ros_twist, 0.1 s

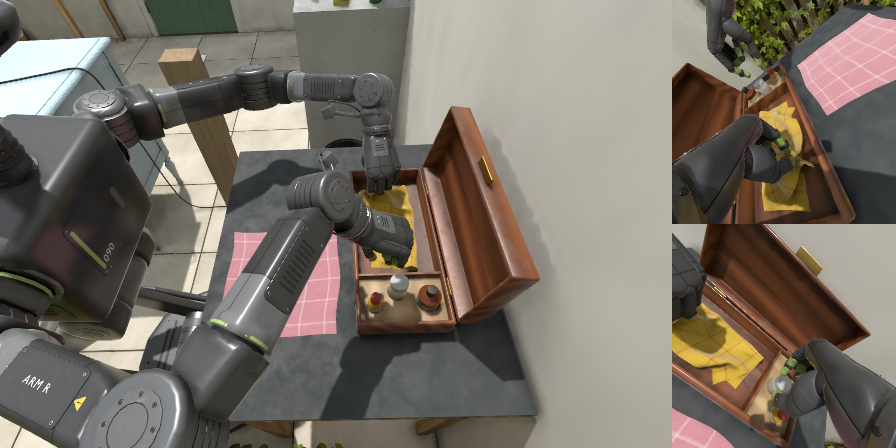R 591 -39 132, 0 0 -100, 99 10 0, 14, tips 14 26 124, 15 68 125, 6 44 74, -10 40 66, -22 39 60. L 587 178 66, 0 -1 -100, -11 99 -1, 0, tips 17 -39 124, 21 -55 125, 6 -44 75, -10 -40 66, -21 -39 60. Base. Camera 518 -359 670, -2 59 -81, 100 -1 -4

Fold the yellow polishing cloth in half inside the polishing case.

right_twist: {linear: {x: 0.000, y: 0.000, z: 0.000}, angular: {x: 0.00, y: 0.00, z: 0.00}}
right_gripper: {position: 0.015}
right_thumb: {thumb_x: 0.000, thumb_y: 0.000, thumb_z: 0.000}
right_index: {index_x: 0.000, index_y: 0.000, index_z: 0.000}
right_middle: {middle_x: 0.000, middle_y: 0.000, middle_z: 0.000}
right_ring: {ring_x: 0.000, ring_y: 0.000, ring_z: 0.000}
right_little: {little_x: 0.000, little_y: 0.000, little_z: 0.000}
left_twist: {linear: {x: 0.110, y: 0.014, z: 0.074}, angular: {x: 0.06, y: -0.05, z: 0.20}}
left_gripper: {position: 0.000}
left_thumb: {thumb_x: 0.000, thumb_y: 0.000, thumb_z: 0.000}
left_index: {index_x: 0.000, index_y: 0.000, index_z: 0.000}
left_middle: {middle_x: 0.000, middle_y: 0.000, middle_z: 0.000}
left_ring: {ring_x: 0.000, ring_y: 0.000, ring_z: 0.000}
left_little: {little_x: 0.000, little_y: 0.000, little_z: 0.000}
cmd_vel: {linear: {x: 0.000, y: 0.000}, angular: {z: 0.00}}
